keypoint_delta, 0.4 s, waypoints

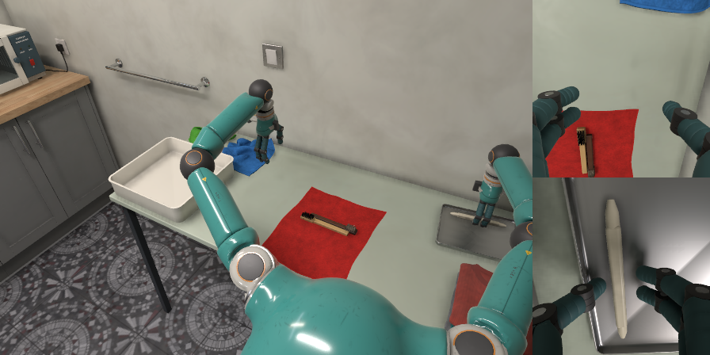R 623 874 862, 0 100 1, -44 1 -90, 30, tips 0 -24 145, 12 23 146, -12 23 146. L -25 715 1070, 9 99 14, 56 -17 81, 85, tips 0 52 146, 12 -50 147, -12 -50 147. Base. Camera 899, -4 61 79, 100 6 0

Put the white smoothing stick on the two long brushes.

R500505500499500496502500505t500501500i500499500m500499500 L500500500501500500500500500t500500500i500500500m500500500 B500500500
